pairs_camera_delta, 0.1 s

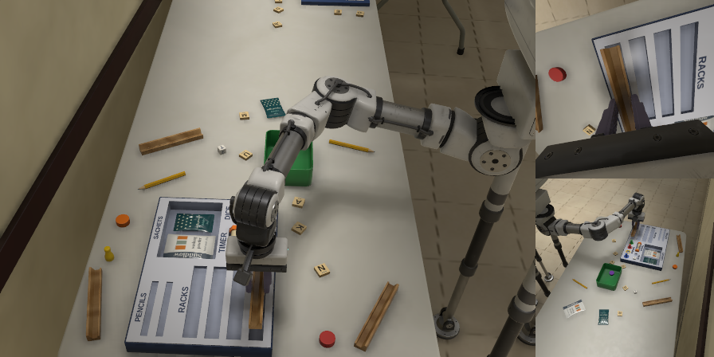R -19 209 1197, 0 72 69, -100 -3 4, 24. Base. Camera 1056, 1 -73 -69

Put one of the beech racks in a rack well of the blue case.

position x=-1 y=+18 z=+9 rotation rx=+0.0 ry=-0.4 rz=+0.1 grip=-24 | base forward=+0 left=+0 turn_left=+0.0
